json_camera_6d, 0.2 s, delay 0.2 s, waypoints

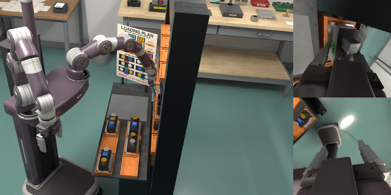R -423 197 1408, -7 79 61, -47 51 -72, 94. L 94 -43 2216, 35 76 55, 94 -25 -25, 72. Base. Camera 1399, 7 -79 -60
{"right": {"position": [-0.423, 0.197, 1.408], "rotation": [0.878, 0.339, -0.338, -0.473, 0.511, -0.718], "gripper": 0.094}, "left": {"position": [0.094, -0.043, 2.216], "rotation": [0.054, -0.601, 0.797, 0.935, -0.249, -0.251], "gripper": 0.072}, "base": [0.000, 0.000, 0.000]}

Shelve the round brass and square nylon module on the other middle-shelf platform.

{"right": {"position": [-0.424, 0.198, 1.408], "rotation": [0.883, 0.335, -0.330, -0.464, 0.509, -0.725], "gripper": 0.094}, "left": {"position": [0.081, -0.071, 2.195], "rotation": [0.056, -0.601, 0.797, 0.933, -0.252, -0.255], "gripper": 0.084}, "base": [0.000, -0.001, 0.000]}
